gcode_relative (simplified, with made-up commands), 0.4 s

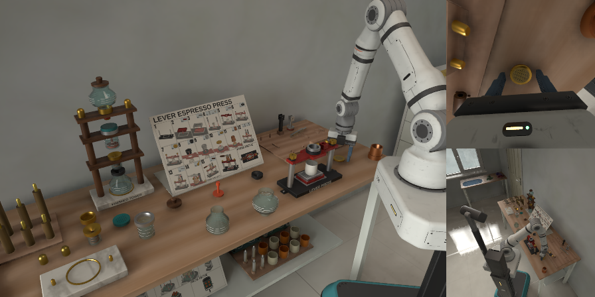R 223 -374 11, 0 1 -100, -94 33 0, 66. Base. Camera 536 899 717, 13 -87 -47, -99 -13 -2

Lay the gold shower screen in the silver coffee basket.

G91 G1 X0.1 Y-0.1 Z0.7 A0.0 B0.0 C-0.1 S54.3
